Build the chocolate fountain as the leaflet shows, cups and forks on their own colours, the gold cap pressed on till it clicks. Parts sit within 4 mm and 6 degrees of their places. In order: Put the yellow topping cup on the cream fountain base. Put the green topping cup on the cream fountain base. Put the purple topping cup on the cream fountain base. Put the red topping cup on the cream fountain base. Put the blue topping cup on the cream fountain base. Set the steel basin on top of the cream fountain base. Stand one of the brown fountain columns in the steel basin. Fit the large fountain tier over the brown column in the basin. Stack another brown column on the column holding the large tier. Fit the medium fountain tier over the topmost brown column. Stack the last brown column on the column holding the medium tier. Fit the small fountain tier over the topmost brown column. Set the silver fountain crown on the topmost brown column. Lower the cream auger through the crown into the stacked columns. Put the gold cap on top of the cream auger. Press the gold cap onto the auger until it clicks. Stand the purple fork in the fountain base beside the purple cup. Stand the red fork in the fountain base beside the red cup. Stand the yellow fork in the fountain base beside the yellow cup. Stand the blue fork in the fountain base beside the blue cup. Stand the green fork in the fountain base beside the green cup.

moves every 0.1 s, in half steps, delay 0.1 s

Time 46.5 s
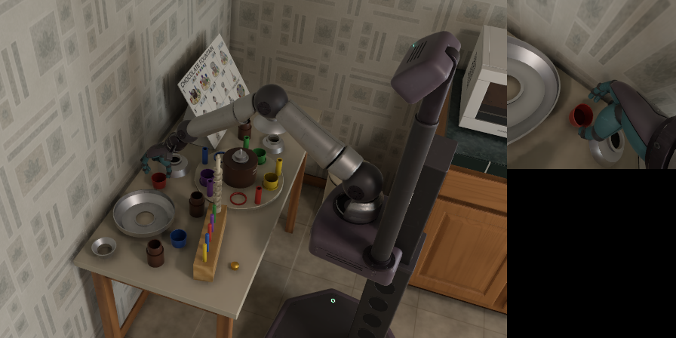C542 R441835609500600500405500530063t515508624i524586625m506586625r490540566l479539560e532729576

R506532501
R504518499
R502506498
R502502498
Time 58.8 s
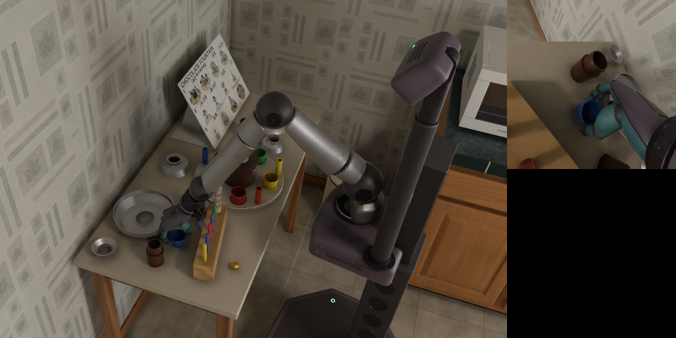C542 R466842542514597518404517479047t515515624i524577625m507577625r490540565l479540558e533712543

Rt501515498i499491499m500492498r500500497
Rr500500497l501501498
Rl501501498
Rr500500497l501501498
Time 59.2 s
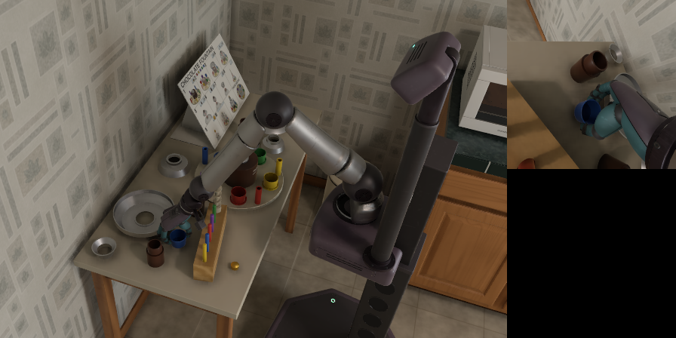C542 R466842542514597518404517479045t515516624i523576625m507576625r490540561l479540555e533712543

Rr500500497l500500498
R502494500
R504476501r500501498l500500498
R504450503
R503418505
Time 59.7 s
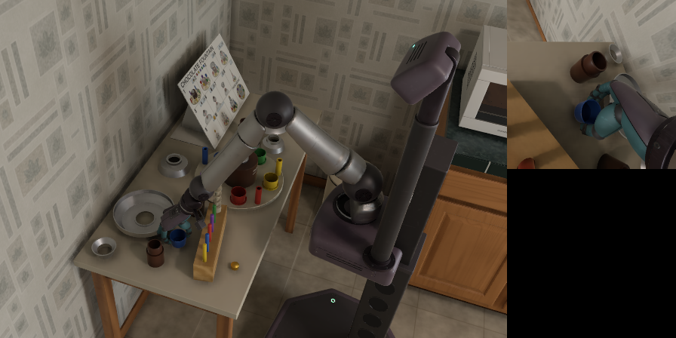C542 R466840542514597518404517479045t515516624i523576626m507576625r490540558l479541552e534710544

R502392512r499501499l500501499
R501378529
R500376549
R499390577500508500500r500501499
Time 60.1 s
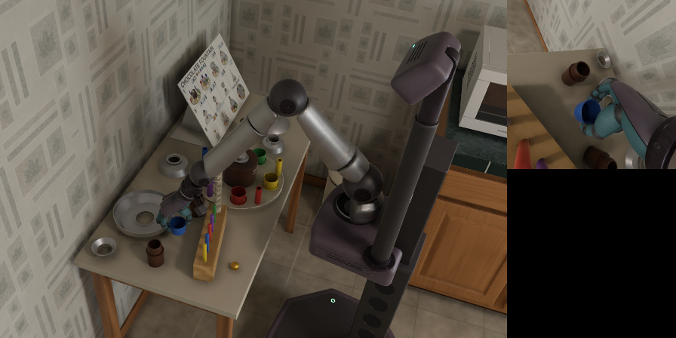C542 R466823545513597518404517479045t515516624i524576626m507576625r490541557l478541551e545700549

R499410601500518500500
R498440621498526500500
R498462633498528500500
R501482640498528500500
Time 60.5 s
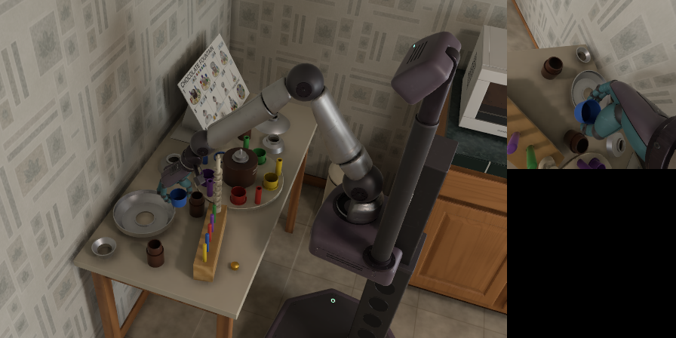C542 R465809559515598516402517487045t515516624i524576626m507576625r490542556l478542551e552696555

R507494641500526500500
R515498640500526500500
R521500639502526500500
R531500639502526500500
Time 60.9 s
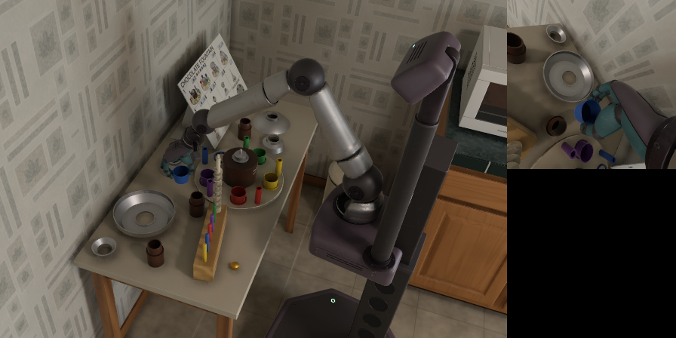C542 R465807583517598513402517502045t515516624i524576626m507576625r490542556l478542551e553698564

R540500637502526500500
R550498634500526502500
R559500630500526502500
R568500625500524502500
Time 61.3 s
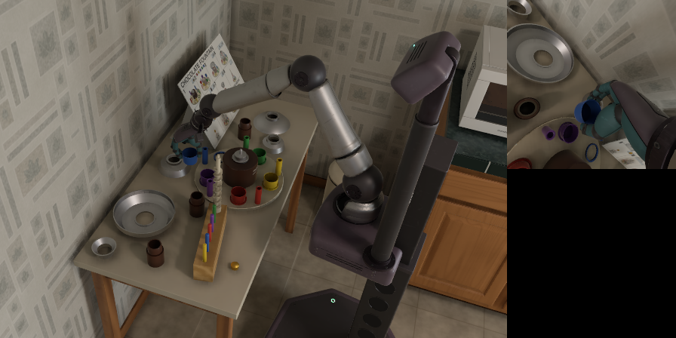C542 R472807610519598510403517520045t515516624i523576626m507576625r490542556l478542551e557701574

R573502622500526500500
R575510618500528500500
R576522614500530500500
R572550603500526500500
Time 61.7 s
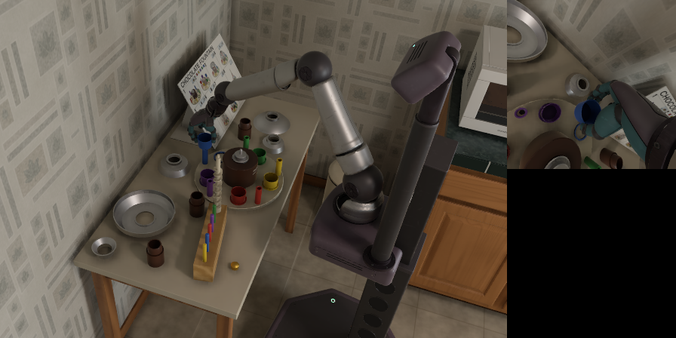C542 R484808631520598507408517535045t515516624i523576626m507576625r490542556l478542551e561702581

R562574588500518500500
R546598565502510500500
R530608541
R517600521
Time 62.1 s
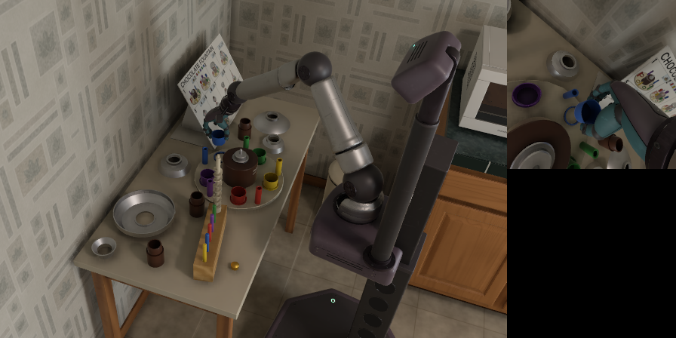C542 R494819645521598504412517544045t515516624i523576626m507576625r490542556l478542551e561708588

R509582508
R504548501500500500500
R502522498t500515498m500494499r500501499
hold
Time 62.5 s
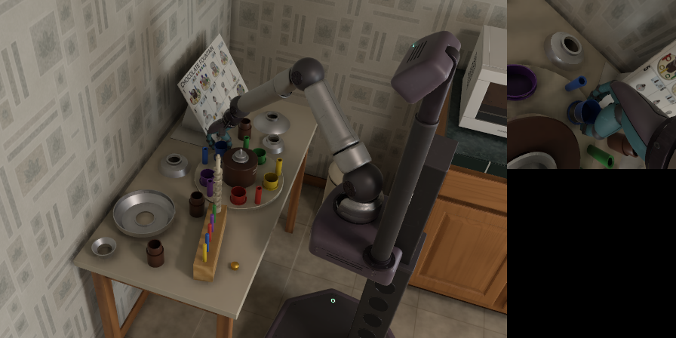C542 R496835647521598504412517544045t515516624i523576626m507576625r490542556l478542551e558717595

hold
hold
R502506498502500502500
R505512497
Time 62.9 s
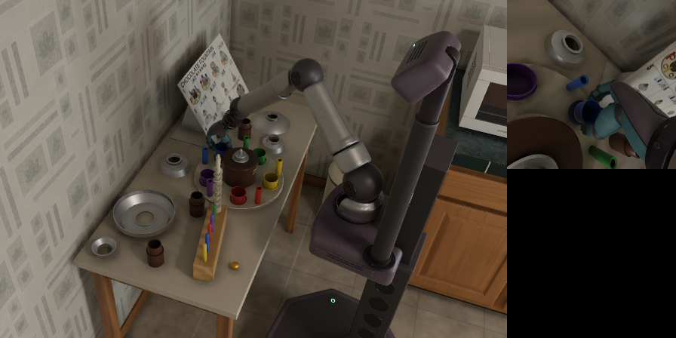C542 R496835647521598504412517544045t514516624i524577626m507576625r490543556l478542551e558717595

R505522497
R502524498502500500500
R502520498
hold
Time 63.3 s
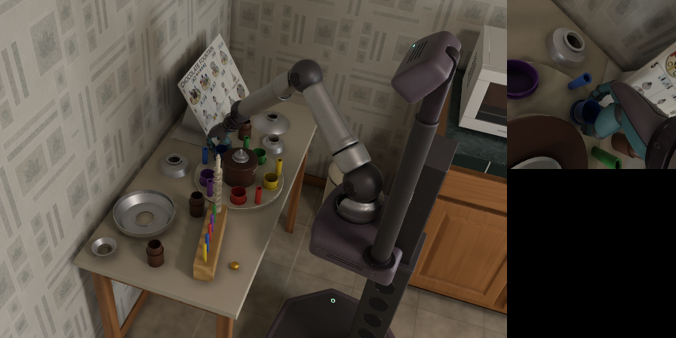C542 R496838647520598505412516545045t514516624i524577626m507576625r490543556l478542551e557718595

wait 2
Rt501507499i500496499m500497499
Rt500499500i500499500m500499500
Rt500498500i500502500m500502500
Rt500496500i500504500m500504500
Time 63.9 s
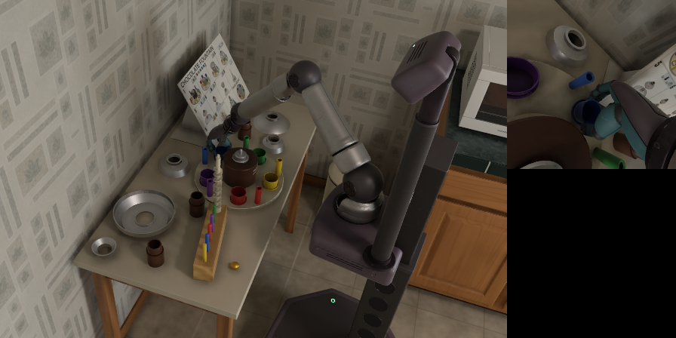C542 R496839647520598506412515545047t514514624i524577625m507577625r490543556l478542551e557719595

Rt500494500i500508500m500508500r500499502l500499501
Rt501495500m500507500r500497503l501497503
Rt501497500i500504500m500504500r500498506l500498505
Rt501500500r500499504
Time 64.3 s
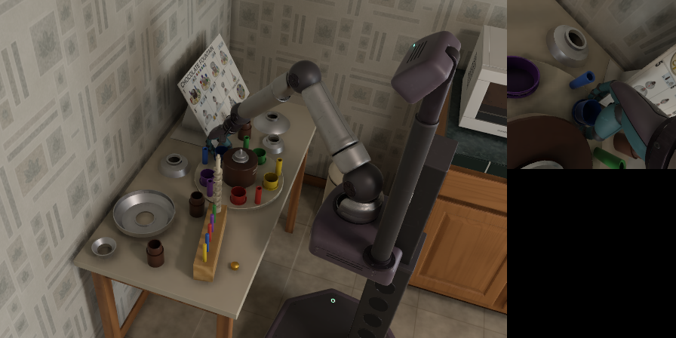C542 R496840647520598506412516545061t514509624i524585626m507585625r490540559l479539554e557719595

Rl500500503
Rr500501504
Rl501500502
hold
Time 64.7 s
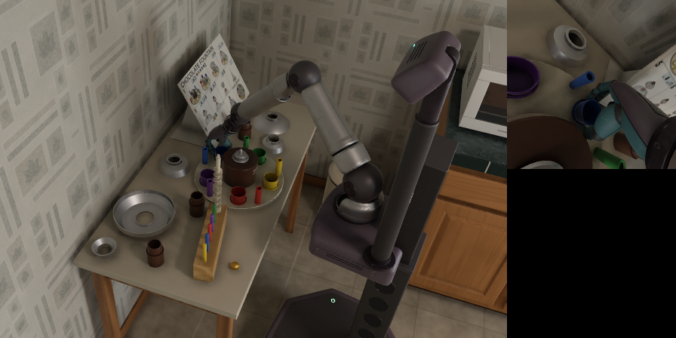C542 R496840647520598506412516545060t515509624i524585625m507585625r490541563l478539557e557719595

Rr500500502l500500502
Rr500499501l500500502
R500486498
R502464498
R499434496
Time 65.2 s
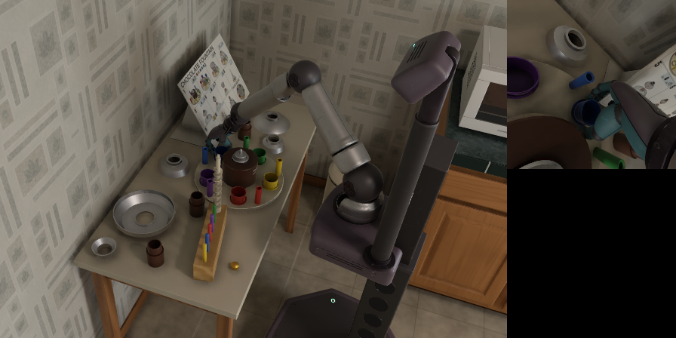C542 R496838647520598506412515545060t515509624i524585625m507585625r490540566l478539560e557718595

R494406489
R482396477500504500500t500512500i500488500m500488500
R468406462498508500500
R463432455496518501500t500512500i500488500m500488500
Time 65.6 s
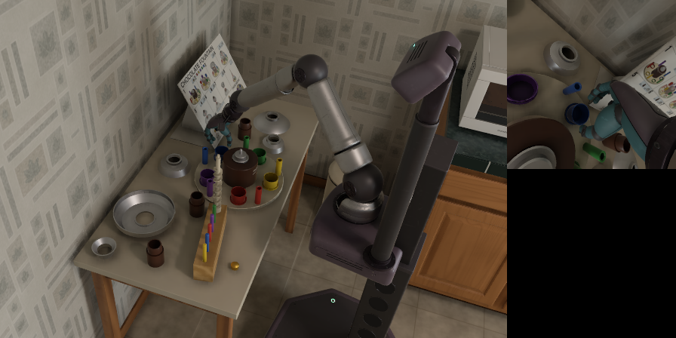C542 R493822644520598505413515546044t515517624i524576626m507576625r490540566l478539560e559709587

R466460460496532501500t500509500
R471480465495542503500t500502500i500494500m500495500
R471490465493546503500t500502500m500496500
R468496462493548503500i500498500m500499500
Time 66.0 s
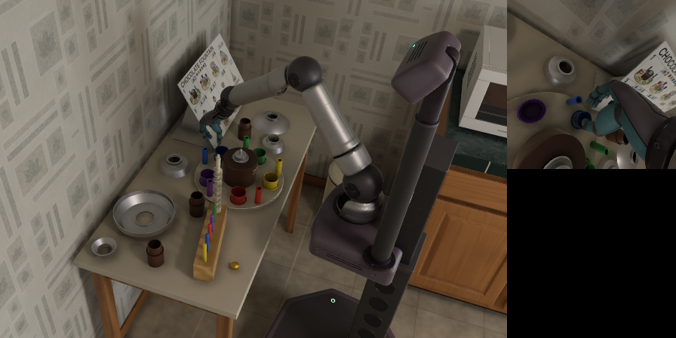C542 R488817638519598499422516561030t515524624i524569626m507569625r490540566l478539560e554706579

R461502455493548503500t501507499i499497499m500497499r500500499l500500499
R456506448493548503500t500502500i500498500m500498500r499500500l501500500
R453508443494548501500t501506499i500496499m500496499r500500499l500500499
R453510443494548501500t500499500i500501500m500501500r500500501l500500501e446530436
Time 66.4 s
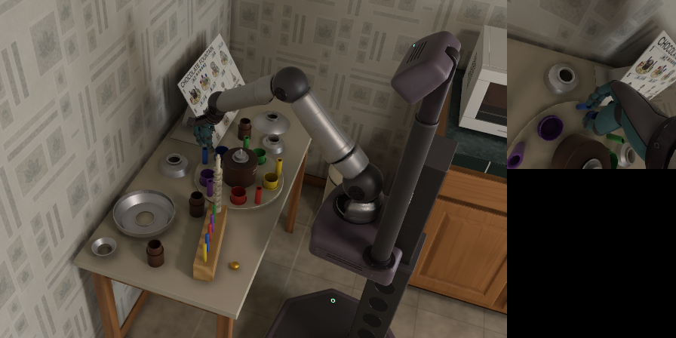C542 R480817628515598488445518582023t515528624i524566625m507566625r490540565l479539559e541709564

R453510443495548503500
R453510443495548503500
R453510441493548503500
R453512441493548503500
